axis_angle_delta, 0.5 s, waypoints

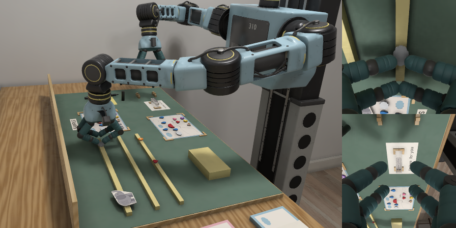R 337 -278 132, -1 26 -97, -100 0 0, 28, tips 19 -22 131, 19 22 131, -19 22 131, -19 -22 131. L 595 38 19, 0 -10 -99, 100 1 0, 7, tips 19 13 109, 19 -10 109, -19 -7 108, -19 7 108. Base. Camera 737 875 451, -36 -85 -37, -93 37 5

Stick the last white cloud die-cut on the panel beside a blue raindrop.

right position: 0.1 0.0 0.0; rotation: 0.37 -0.06 -0.93 0.8; thumb: 0.0 0.0 0.0; index: 0.0 0.1 0.1; middle: 0.0 0.0 0.0; ring: 0.0 0.0 0.0
left position: -7.2 -4.8 2.7; rotation: -0.22 -0.02 -0.98 0.5; gripper: 0.0; thumb: 0.0 -0.3 -0.1; index: 0.0 0.4 -0.2; middle: 0.0 0.1 -0.1; ring: 0.0 -0.1 -0.1
base: 0.0 0.0 0.0
